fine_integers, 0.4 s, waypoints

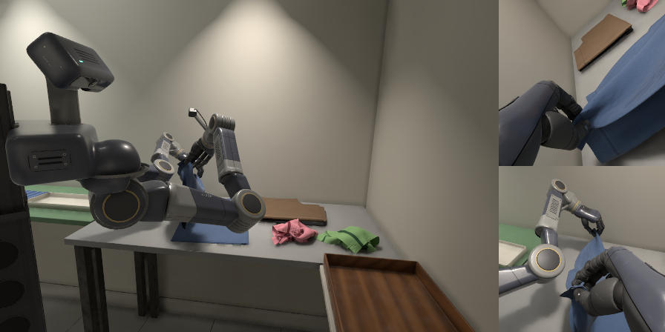R 410 124 1058, -49 45 -75, 68 73 0, 0, tips 15 44 122, 23 58 126, 4 57 126, -12 50 122, -28 52 109. L 605 418 906, 16 -10 -98, -73 66 -18, 0, tips 17 -46 121, 16 -62 126, 4 -58 125, -12 -53 122, -28 -54 109. Base. Camera -60 -797 1259, 63 75 -21, 77 -64 2
41016,12442,105776,-8967,-22726,-3409,0,1476,4395,12226,2345,5781,12616,391,5662,12563,-1245,5030,12204,-2808,5168,10941,60502,41812,90580,-12331,27666,-2331,0,1737,-4625,12124,1566,-6235,12605,396,-5777,12515,-1247,-5291,12210,-2761,-5414,10943,0,0,0

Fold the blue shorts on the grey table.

37936,15365,106781,-8935,-22666,-3470,0,1953,7354,10595,1966,3592,11597,470,4494,12024,-1233,5070,12193,-2797,5212,10942,59198,43008,91143,-11669,28303,-3376,0,1965,-7203,10626,1974,-3777,11643,461,-4827,12057,-1247,-5280,12208,-2749,-5457,10944,-2,1,0
